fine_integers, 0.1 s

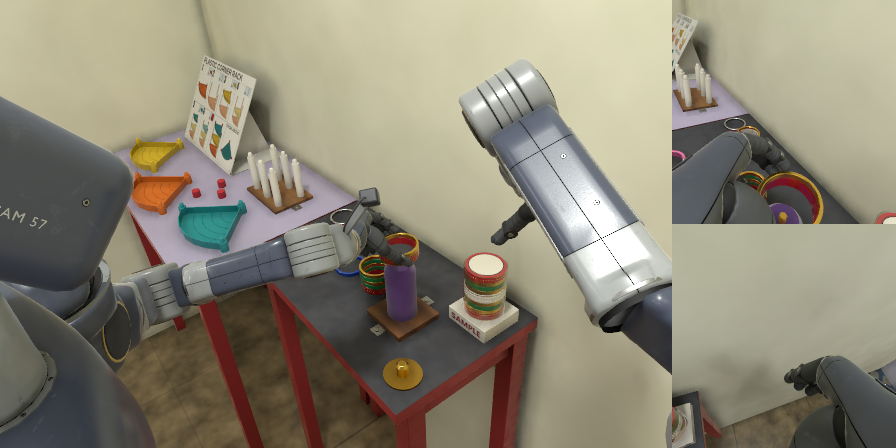R 574 -53 319, 11 36 -93, 63 -75 -21, 96, tips 15 -12 123, 21 106 124, 4 106 125, -13 107 122, -28 104 102. L 593 229 174, 67 -29 -68, -46 -88 -8, 67, tips 15 -4 124, 24 -85 125, 6 -87 126, -10 -41 64, -22 -39 58. Base. Camera 80 -298 718, 49 67 -55, 75 -65 -12
57352,-5350,31918,-26629,-9132,-3192,9600,1495,-1203,12306,2112,10564,12424,394,10633,12532,-1255,10668,12163,-2816,10436,10223,59252,22912,17375,26837,-7056,11966,6652,1487,-434,12414,2375,-8517,12510,633,-8655,12555,-966,-4072,6426,-2167,-3910,5849,0,0,0

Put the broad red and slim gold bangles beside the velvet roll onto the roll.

57319,-5346,31929,-26627,-9132,-3193,9600,1492,-1200,12307,2112,10562,12425,393,10631,12533,-1256,10666,12164,-2816,10434,10224,59278,23049,15275,26845,-7046,11950,6324,1490,-654,12422,2362,-8415,12509,633,-8543,12547,-971,-4084,6350,-2149,-3911,5862,0,-1,-2
